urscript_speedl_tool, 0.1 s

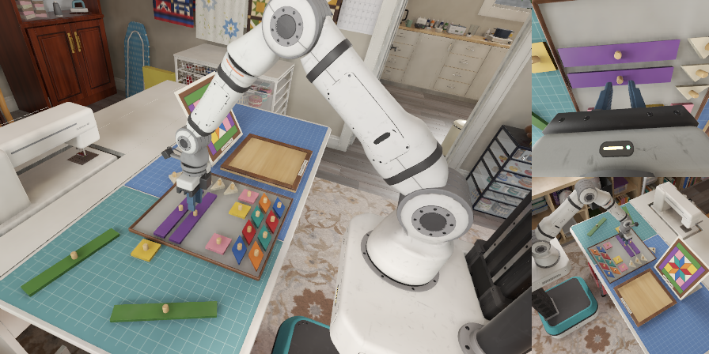R -139 597 641, -1 100 0, 31 0 95, 28. Base. Camera 662, 7 59 80, 99 -12 0

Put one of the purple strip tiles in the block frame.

speedl(in_tool([-0.001, 0.000, 0.020, 0.00, 0.00, 0.00]), a=5)
rq_move(190)
set_base([0.000, 0.000, 0.00])
